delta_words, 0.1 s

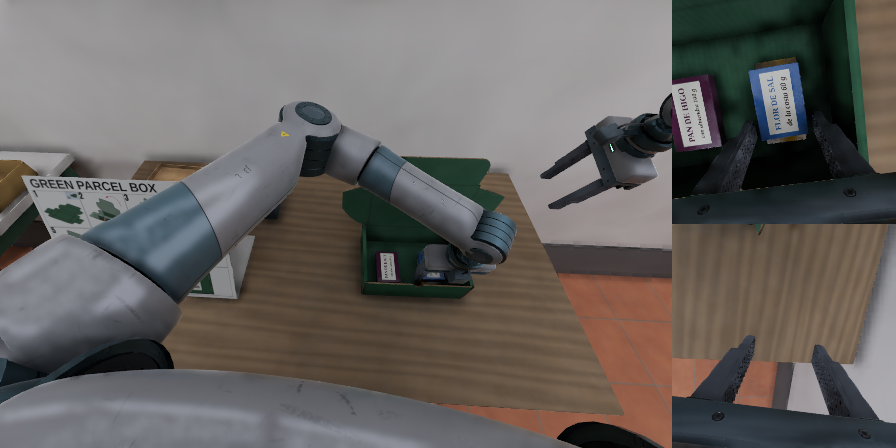R 512 441 415, -6 97 25, 5 -25 97, 70. L 247 606 268, 1 99 17, 100 0 -5, 68. Base. Head 9 54. Camera 640, 0 81 58, 100 0 0

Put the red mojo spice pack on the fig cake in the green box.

R right 0 L left 1 up 26 away 2 tipaway 0 B500500500 E500500
